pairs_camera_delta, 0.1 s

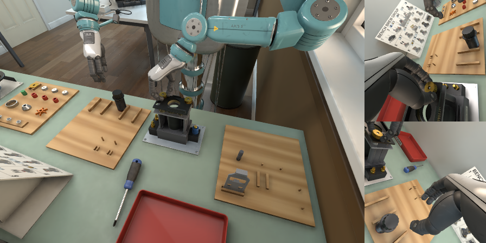R -283 -172 644, 0 68 74, 10 73 -67, 50, tips 15 14 124, 21 80 126, 4 79 125. L -65 -90 597, 0 67 74, 90 -32 29, 14, tips 15 -29 124, 22 -61 126, 4 -56 125. Base. Camera 567, 1 -67 -74

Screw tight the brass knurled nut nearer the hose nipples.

R: position x=+0 y=+0 z=+0 grip=+1 thumb thumb_x=+0 thumb_y=+0 thumb_z=+0 index index_x=+0 index_y=+0 index_z=+0 middle middle_x=+0 middle_y=+0 middle_z=+0 | L: position x=+0 y=-1 z=+1 rotation rx=+0.4 ry=+10.3 rz=+11.6 grip=-14 thumb thumb_x=+2 thumb_y=-25 thumb_z=-9 index index_x=-2 index_y=+20 index_z=-8 middle middle_x=+0 middle_y=+8 middle_z=-4 | base forward=+0 left=+0 turn_left=+0.0
